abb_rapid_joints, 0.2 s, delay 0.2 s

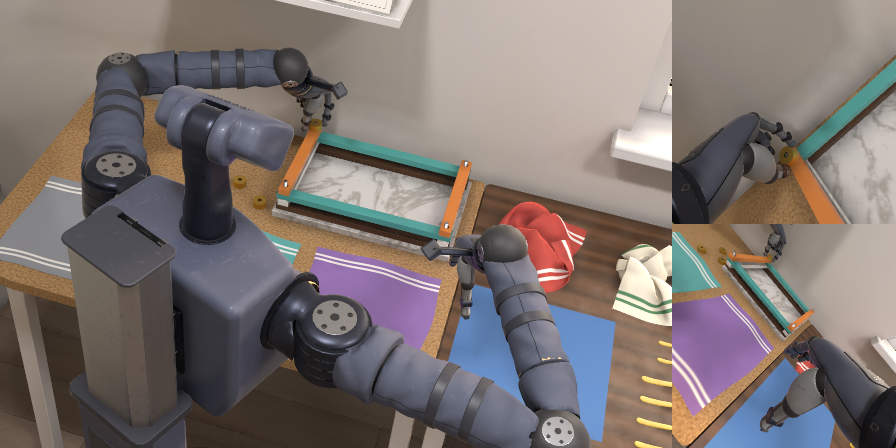R joints 92 83 -78 133 -87 63 -170, 405 -245 932, 0 0 -100, 74 67 0, 96, tips 15 -12 123, 21 106 124, 4 106 125, -13 107 122, -28 104 102. L joints 85 50 -84 95 55 -73 62, 635 271 868, 0 0 -100, -97 -22 0, 9, tips 1 -29 125, 29 -63 126, 7 -44 70, -10 -40 63, -21 -40 57. Torso joints 565. Base. Camera -674 -733 2144, 59 42 -69, 63 -77 8
T_ROB_R: MoveAbsJ [91.9,82.9,-78.3,133.0,-86.6,63.2,-169.9], vmax, fine, tool0;
T_ROB_R: g_MoveTo 96.0;
T_ROB_R: Set_thumb [15.0,-12.0,123.1];
T_ROB_R: Set_index [21.1,105.6,124.2];
T_ROB_R: Set_middle [4.0,106.3,125.3];
T_ROB_R: Set_ring [-12.5,106.7,121.6];
T_ROB_R: Set_little [-28.1,104.4,102.2];
T_ROB_L: MoveAbsJ [85.2,50.3,-83.8,95.3,55.0,-73.4,61.7], vmax, fine, tool0;
T_ROB_L: g_MoveTo 9.4;
T_ROB_L: Set_thumb [1.1,-29.3,124.8];
T_ROB_L: Set_index [28.8,-63.1,126.4];
T_ROB_L: Set_middle [7.1,-44.3,70.2];
T_ROB_L: Set_ring [-9.7,-40.2,63.0];
T_ROB_L: Set_little [-21.0,-40.2,56.6];
Set_torso [565.0];
Set_base [0.0,0.0,0.0];

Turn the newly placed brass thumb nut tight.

T_ROB_R: MoveAbsJ [91.8,83.0,-78.3,133.0,-86.5,63.1,-170.1], vmax, fine, tool0;
T_ROB_L: MoveAbsJ [85.2,50.2,-83.8,95.2,55.0,-73.5,61.7], vmax, fine, tool0;
T_ROB_L: g_MoveTo 5.8;
T_ROB_L: Set_thumb [15.8,-34.9,122.5];
T_ROB_L: Set_index [16.3,-56.7,123.4];
T_ROB_L: Set_middle [7.1,-44.3,70.3];
T_ROB_L: Set_little [-20.7,-40.3,56.8];
Set_base [0.1,0.0,0.0];
